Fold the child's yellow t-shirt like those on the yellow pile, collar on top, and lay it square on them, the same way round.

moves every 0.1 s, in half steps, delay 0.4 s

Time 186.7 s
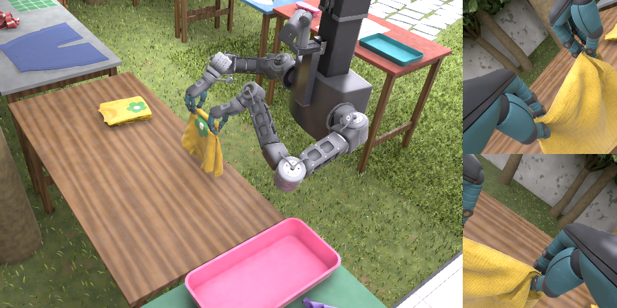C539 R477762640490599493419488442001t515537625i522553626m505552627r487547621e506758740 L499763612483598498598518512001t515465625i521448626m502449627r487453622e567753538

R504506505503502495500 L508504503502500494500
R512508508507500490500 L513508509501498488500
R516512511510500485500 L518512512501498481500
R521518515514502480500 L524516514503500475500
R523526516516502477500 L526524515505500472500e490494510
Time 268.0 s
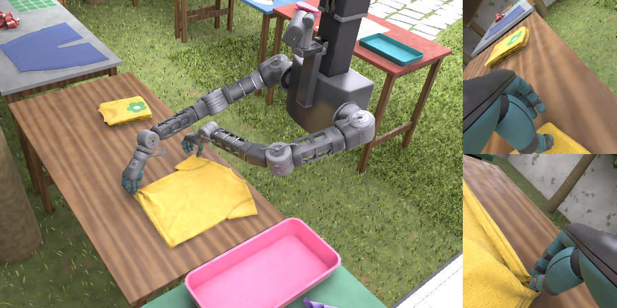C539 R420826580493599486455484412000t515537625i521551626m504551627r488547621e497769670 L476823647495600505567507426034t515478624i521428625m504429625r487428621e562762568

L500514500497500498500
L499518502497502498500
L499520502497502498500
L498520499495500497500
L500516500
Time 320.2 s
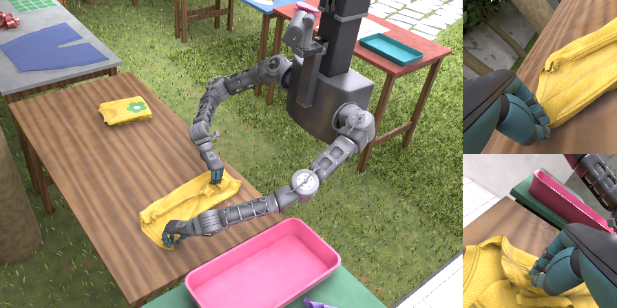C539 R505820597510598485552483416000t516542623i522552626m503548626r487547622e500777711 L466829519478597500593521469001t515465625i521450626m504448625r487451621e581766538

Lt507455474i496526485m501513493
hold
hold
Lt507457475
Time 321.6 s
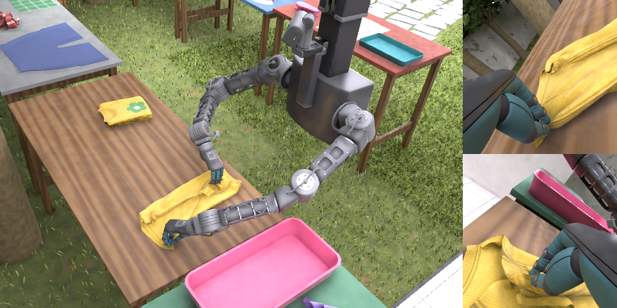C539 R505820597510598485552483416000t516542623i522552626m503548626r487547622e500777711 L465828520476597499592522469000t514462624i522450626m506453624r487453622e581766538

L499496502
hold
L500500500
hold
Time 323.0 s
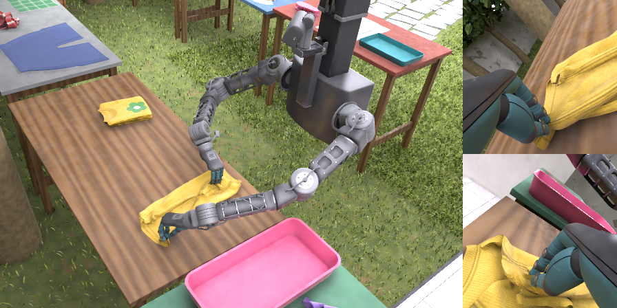C539 R505820597510598485552483416000t516542623i522552626m503548626r487547622e500777711 L461822523471596496590526465000t514462624i522450626m506453624r487453622e580765538

L474508523494506513500
L475510522494506513500
L479510520495506511500
L483508515496504509500
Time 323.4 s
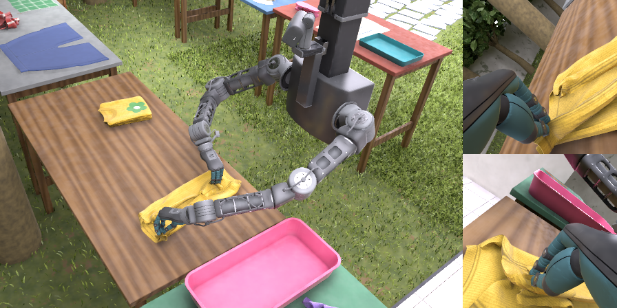C539 R505820597510598485552483416000t516542623i522552626m503548626r487547622e500777711 L456821527462592492585532459000t514462624i522450626m506453624r487453622e579766541

L488506511
L495504504
hold
hold
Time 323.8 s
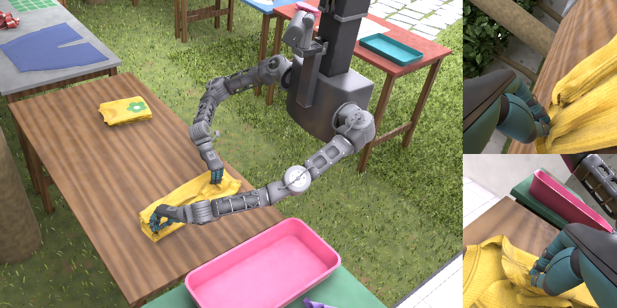C539 R505820597510598485552483416000t516542623i522552626m503548626r487547622e500777711 L451822532454588490581537454000t514462624i522450626m506453624r487453622e575768547

hold
R499502502 L499502502
R499506502 L499504502498500499500
R499508502502500501500 L496506502498500496500
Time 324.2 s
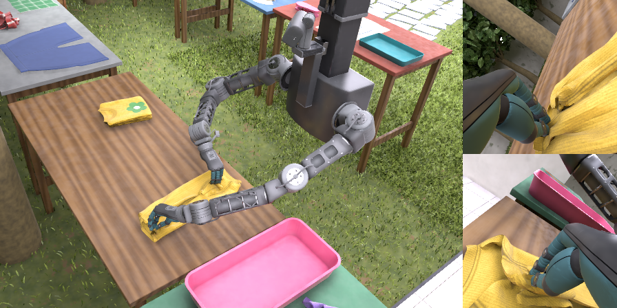C539 R505820597509598485552483416000t516542623i522552626m503548626r487547622e500777711 L449823533452587490580539453000t514462624i522450626m506453624r487453622e573768549

R499510502503500502500 L496508502496498495500
R496510502 L495508504497498493500
R498512503503500502500 L496510502
R499510502 L496508502498498496500
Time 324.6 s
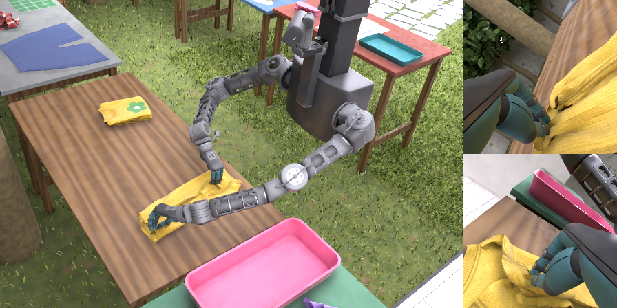C539 R505820597509598485552483416000t516542623i522552626m503548626r487547622e500778711 L449824533452587490580538453000t514462624i522450626m506453624r487453622e573768550

R499506502 L499508502498498496500
hold
hold
L500500500
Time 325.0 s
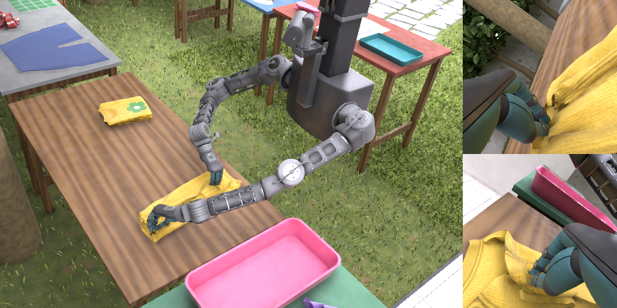C539 R505823598508599487552485416000t516542623i522552626m503548626r487547622e500778711 L448826534456589488582534453000t514462624i522450626m506453624r487453622e569765554

hold
Rt505538478m503487492 Lt506458476i496527485
Rt503526487i498483492m502496496r499507501 Lt504470486i497516492m499502497r500493501
R500498500t500500498i499504499m501512499r499514501 L500498500t502496497i499495499m499487501r499483501
Rt500481501i500517500m500519500r500523500 L500496500t501515501i499481501m499477502r500477500
R500496500t502477501i503520499m501522500r500516500 L500496500t500520500i500479499m499481500r500484500
Rt501477502i502518499m501516500r501509499 L500496500t500521501i499480499m499485500r501491499
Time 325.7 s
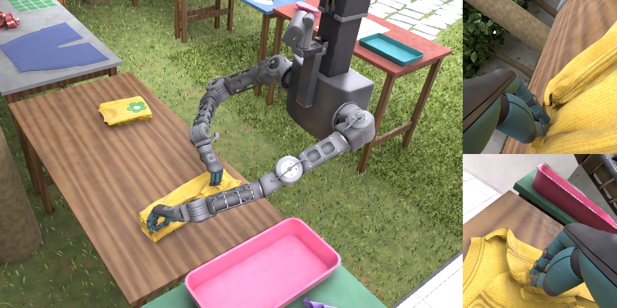C539 R504823598508599488552486416000t516542623i522552626m503548626r487547622e500778711 L448827534457589486583532454000t514462624i522450626m506453624r487453622e568764555

Rt500491500i501508499m501507499r501506499 Lt500509500i499492499r501495499
R500498500i500501500 L500496500t500501500i499498500m500497500
R500496500t500502500m500499500 L499494502
R500490500 L500490500
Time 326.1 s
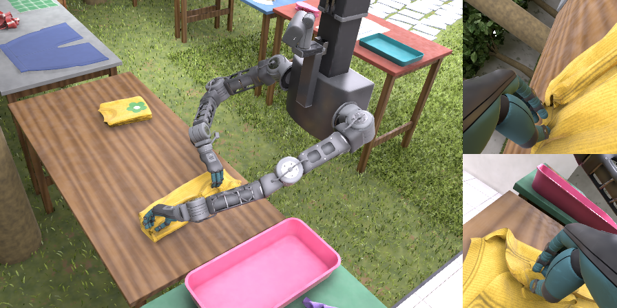C539 R504823598508599488552486416012t515535623i520561626m503562625r487564622e500778711 L448826534457589486582532454012t515466624i521439626m505437626r487435622e568765554

R500484500500502500500 L500486500503498499500i500501500
R500472500500506500500 L503474499504496498500
R502462501500510500500 L503462502505494496500e524488458
R501460506502516501500 L508458503505492496500e528482449
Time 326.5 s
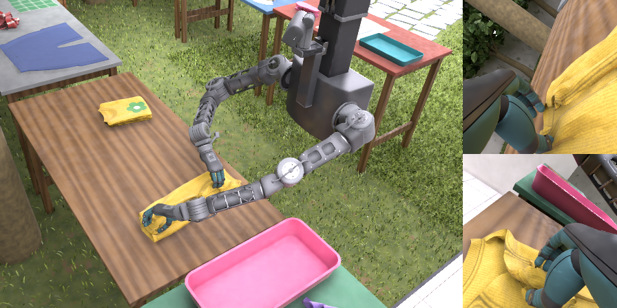C539 R504822598508599488552486416038t515520624i521573625m504573625r488572621e500778711 L448825534457589486582533454037t515479624i521427625m504428625r488428621e569765553

R499464509502524501500 L513462506506488495500
R492468519504530501500 L522466508507486493500
R486470527504532501500 L530468509508486491500
R479474537504532501500 L542468507508486491500
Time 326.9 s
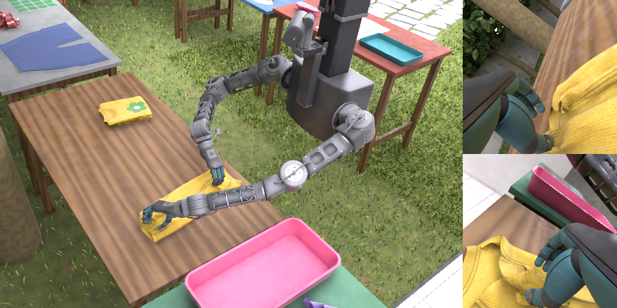C539 R504817598507599488549486414036t515521624i521572625m504573625r488573621e499776712 L448820534459590487584532457036t515479624i521428625m504428625r488428621e572764548

R474478545504532501500 L549470507508484491500
R469482556504532501500 L559476509508484491500
R463484564504532501500 L563480511507486493500
R462490566503528499500 L564486510507486493500
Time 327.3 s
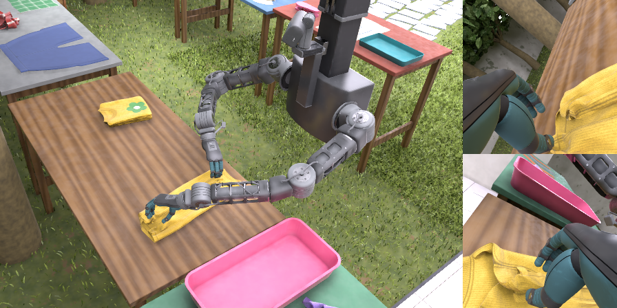C539 R503811601505599489534488407036t515521624i521572625m504573625r488573621e498772718 L451813535463592487588531464036t515479624i521428625m504428625r488428621e579759537

R465492558502524501500 L559492509507488493500e547488467
R475496543502518501500 L544496506506492495500e536488476
R484498527502512501500 L528498505502496497500
R491500513 L513498502501498498500
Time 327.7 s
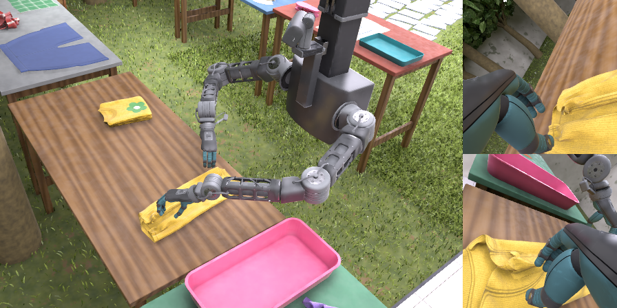C539 R496806613501600491509491401036t515521624i521572625m504573625r488573621e501766730 L464807537470595488593527476036t515479624i521428625m504428625r488428621e589754526

hold
hold
hold
R502500494500502500500t500494500i500506500m500506500r500507500 L503500502t500507500i500493500m500494500r500493500
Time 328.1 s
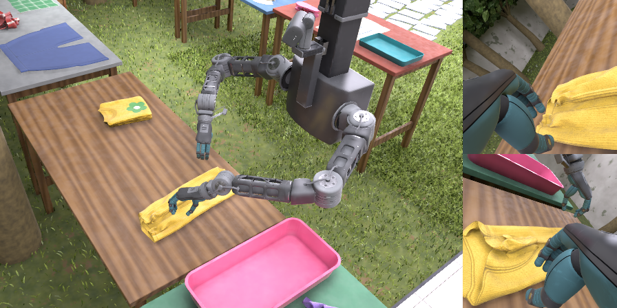C539 R491805622500600492495492400036t515521624i521572625m504573625r488573621e504760739 L473805538474596490595524483036t515479624i521428625m504428625r488428621e597752520

R505500486501504498500t500490500i500509500m500509500r500510500 L508500506500498500500t500510500i500490500m500491500r500490500
R510502475501508498500 L519500508502496501500
R512502465502512501500e487518467 L528500512502496504500
R518504452502518501500i500502500 L539502517504494505500
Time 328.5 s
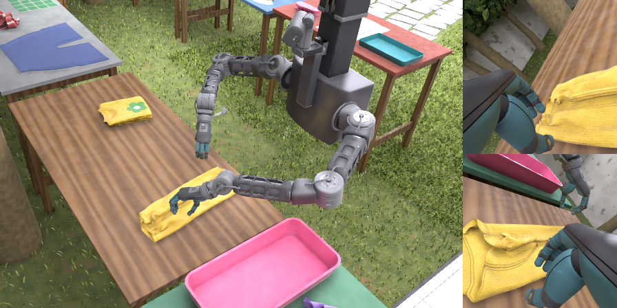C539 R490805623499600493495493400036t515521624i521572625m504573625r488573621e504759740 L474805538474596490596524483036t515479624i521428625m504428625r488427621e597752520

R521506442503522499500 L546502522504492505500
R523510438501524498500 L551502525504490505500
R521510437502524501500 L552502526505490506500
R521514442503526499500 L554500527505490506500
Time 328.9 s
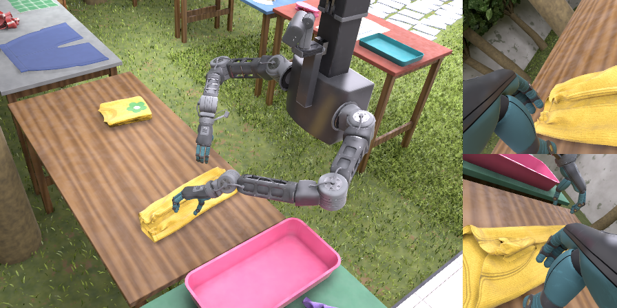C539 R492805617499600493488493401055t515512624i521581625m504581625r488582621e503762736 L478805540473596490596526486054t515488624i521418625m504419625r488418621e601753519

R519518445503526499500 L554500527504492508500
R518522449503524499500 L554500527504492508500
R520526450502522501500 L554502527505490506500
R517536454503520499500 L554502527504490505500
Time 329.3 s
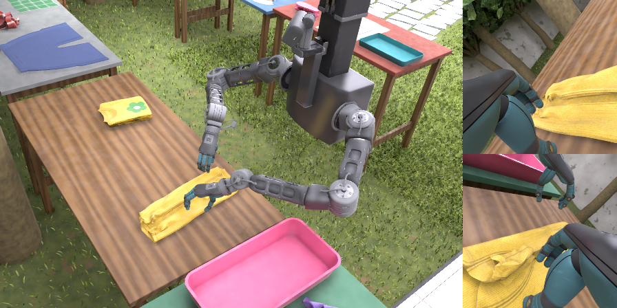C539 R497807605499600495471495404055t515511624i521582625m504581625r488582621e500771723 L488805545469595492595530494055t515488624i521418625m504419625r488418621e610757516

R516548460501516498500 L555500526504490505500e544510496
R510548475500512500500 L555500526505492506500e546508497
R505542489500506500500 L554500527505492506500e544510499
R501534498 L551502528505490506500e540512501
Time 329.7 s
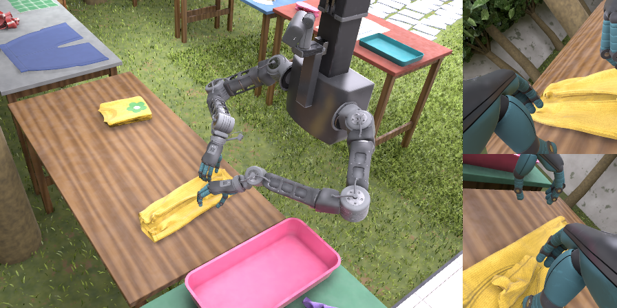C539 R500812594499600497455497411055t515511624i521582625m504581625r488582621e500779709 L499805551465593493594535501055t515488624i521418625m504419625r488418621e620761514

R499530502 L548502526504492505500
R500524500 L541500521504494505500
R500518500 L533500515502494504500
R500512500 L521500512
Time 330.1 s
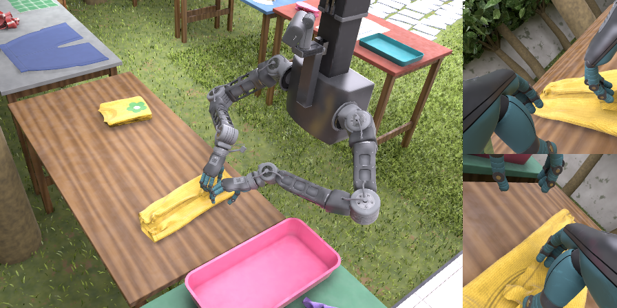C539 R502821589499600498449498414055t515511624i521582625m504581625r488582621e502784702 L511805556461592493592539508055t515488624i521418625m504419625r488418621e630764514

L513502506502498501500
hold
R500502500t500501500 L503500499
hold
